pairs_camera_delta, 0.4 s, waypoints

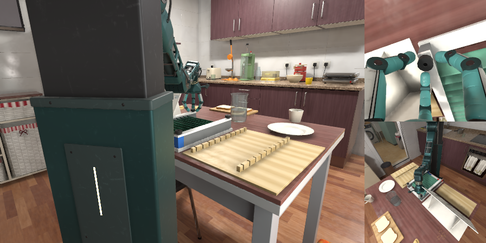R 61 -75 1167, 1 94 33, -10 33 -94, 39, tips 0 -28 153, 24 14 153, -24 14 152. Base. Camera 322, -2 -96 -26

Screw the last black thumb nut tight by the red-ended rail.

position x=+3 y=-12 z=-6 thumb thumb_x=+0 thumb_y=+0 thumb_z=+0 index index_x=+0 index_y=+0 index_z=+0 middle middle_x=+0 middle_y=+0 middle_z=+0 | base forward=+0 left=+0 turn_left=+0.0
